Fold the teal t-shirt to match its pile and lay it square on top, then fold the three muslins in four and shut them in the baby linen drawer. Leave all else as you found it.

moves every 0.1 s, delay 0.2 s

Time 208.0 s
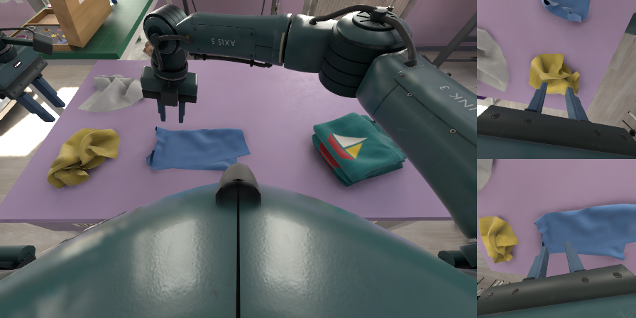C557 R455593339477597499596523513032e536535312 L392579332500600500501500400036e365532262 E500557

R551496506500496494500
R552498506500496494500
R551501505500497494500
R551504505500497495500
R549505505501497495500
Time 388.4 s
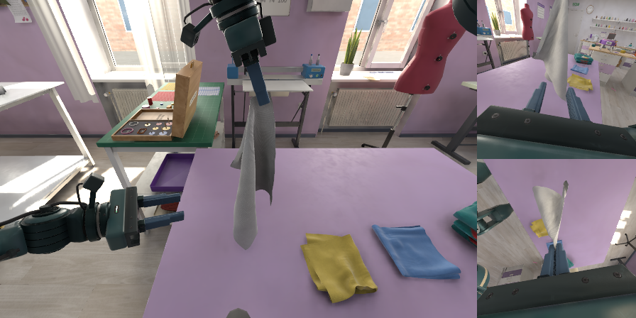C536 R508532338536593500499500600002e544489289 L466582320591515539539506408040e364551249 E500535

hold
hold
hold
hold
hold
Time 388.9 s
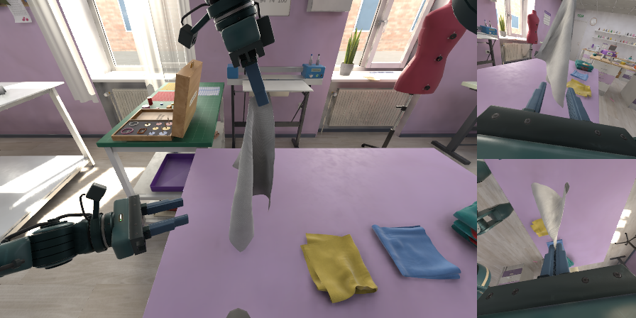C536 R507532337537593500499500600002e544489288 L467584319590511542543500410040e364555248 E500535

hold
hold
hold
hold
hold
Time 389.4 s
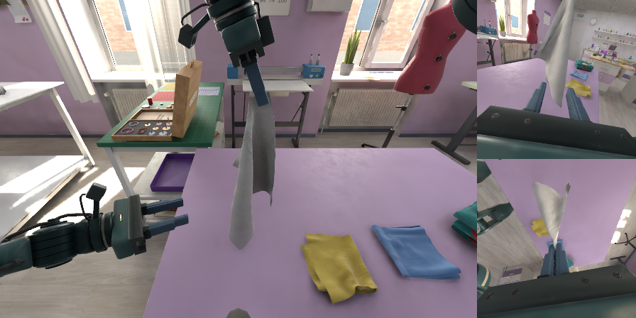C536 R507532337537593500499500600002e544489288 L467584319590511542543500409040e364555248 E500535

hold
hold
hold
hold
hold
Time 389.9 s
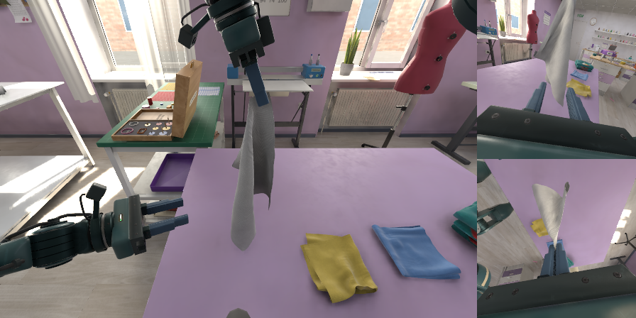C536 R507532337537593500499500600002e544489288 L467584319590511542543500409040e364555248 E500535

hold
hold
hold
hold
hold
